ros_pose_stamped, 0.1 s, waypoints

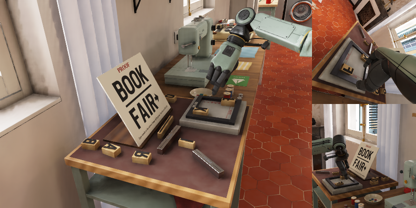R 545 -298 94, 25 -17 -95, 45 89 -4, 35, tips 20 19 148, 19 94 149, 8 53 89, -13 49 79. Base. Camera 628 632 484, 16 -88 -44, -99 -14 -6
pose: {position: {x: 0.5447, y: -0.2977, z: 0.0937}, orientation: {x: 0.228, y: 0.962, z: -0.053, w: 0.140}}
gripper: {position: 0.0350}
thumb: {thumb_x: 0.0196, thumb_y: 0.0191, thumb_z: 0.1485}
index: {index_x: 0.0194, index_y: 0.0938, index_z: 0.1495}
middle: {middle_x: 0.0081, middle_y: 0.0527, middle_z: 0.0888}
ring: {ring_x: -0.0133, ring_y: 0.0486, ring_z: 0.0794}
base: {forward: 0.0000, left: 0.0000, turn_left: 0.000}

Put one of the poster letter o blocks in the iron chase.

pose: {position: {x: 0.6016, y: -0.3184, z: 0.0958}, orientation: {x: 0.407, y: 0.896, z: -0.021, w: 0.178}}
gripper: {position: 0.0370}
thumb: {thumb_x: 0.0197, thumb_y: 0.0177, thumb_z: 0.1485}
index: {index_x: 0.0193, index_y: 0.0951, index_z: 0.1495}
middle: {middle_x: 0.0082, middle_y: 0.0528, middle_z: 0.0886}
ring: {ring_x: -0.0134, ring_y: 0.0487, ring_z: 0.0785}
base: {forward: -0.0004, left: 0.0000, turn_left: 0.000}
